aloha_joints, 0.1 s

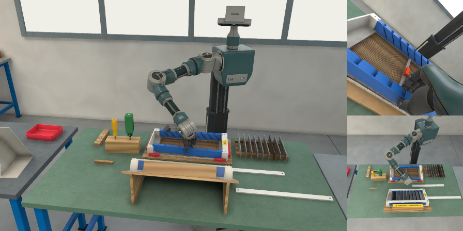R joints 68 71 -97 93 109 -92 -141, 338 -353 61, -4 4 -100, -92 38 5, 14, tips 14 33 126, 20 62 127, 3 62 128, -12 73 122, -28 75 109. Torso joints 802. Base. Camera 1665 -760 926, -87 22 -43, 24 97 0
[1.191, 1.244, -1.696, 1.618, 1.904, -1.597, -2.452, 0.15, 0.014, 0.033, 0.126, 0.020, 0.062, 0.127, 0.003, 0.062, 0.128, -0.012, 0.073, 0.122, -0.028, 0.075, 0.109, 0.802, 0.000, 0.000, 0.000]

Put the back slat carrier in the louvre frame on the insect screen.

[1.174, 1.235, -1.699, 1.605, 1.898, -1.581, -2.463, 0.00, 0.016, 0.057, 0.117, 0.020, 0.047, 0.122, 0.004, 0.053, 0.124, -0.012, 0.073, 0.122, -0.028, 0.076, 0.109, 0.803, 0.000, 0.000, 0.000]
